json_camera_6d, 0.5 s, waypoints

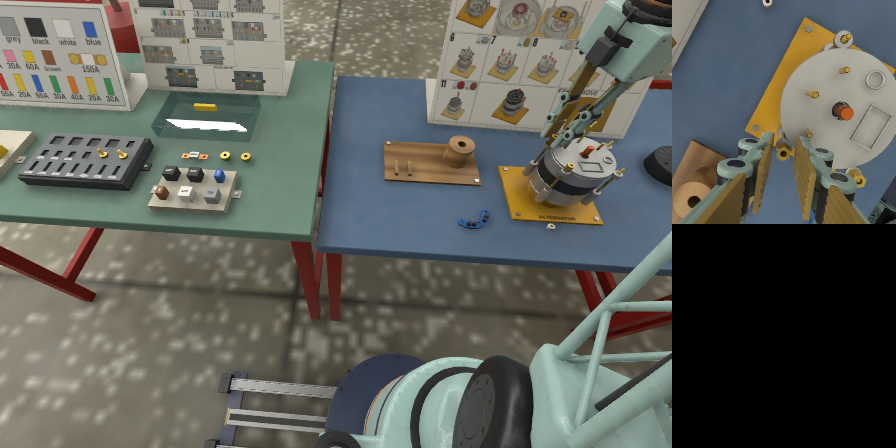R 499 -204 678, 0 53 85, 28 81 -51, 24. Base. Camera 1443, 0 -53 -85
{"arm": {"position": [0.499, -0.204, 0.678], "rotation": [0.960, -0.238, 0.151, 0.282, 0.813, -0.509], "gripper": 0.024}, "base": [0.000, 0.000, 0.000]}

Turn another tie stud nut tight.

{"arm": {"position": [0.498, -0.204, 0.677], "rotation": [0.960, -0.238, 0.151, 0.282, 0.813, -0.509], "gripper": 0.009}, "base": [0.000, 0.000, 0.000]}
